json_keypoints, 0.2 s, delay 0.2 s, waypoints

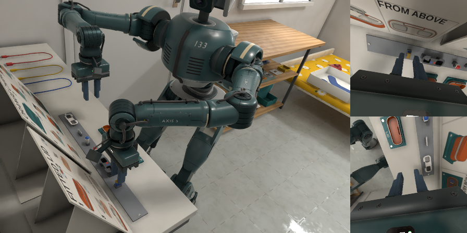R 425 -152 892, -1 1 -100, 97 -26 -1, 28. L 575 130 832, 0 1 -100, -26 -97 -1, 23. Base. Camera 959 471 1429, -72 -38 -58, -57 80 17
{"right": {"points": [426.1, -153.1, 1012.4, 402.2, -145.8, 892.6, 448.3, -158.1, 892.2]}, "left": {"points": [575.4, 129.0, 952.2, 569.8, 108.8, 832.1, 581.0, 150.6, 832.3]}, "base": [0.0, 0.0, 0.000]}

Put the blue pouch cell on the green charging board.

{"right": {"points": [425.9, -153.2, 1012.3, 402.0, -145.9, 892.5, 448.1, -158.2, 892.0]}, "left": {"points": [574.9, 128.8, 946.2, 569.3, 108.3, 826.2, 580.8, 150.0, 826.3]}, "base": [-0.6, 0.2, 0.000]}
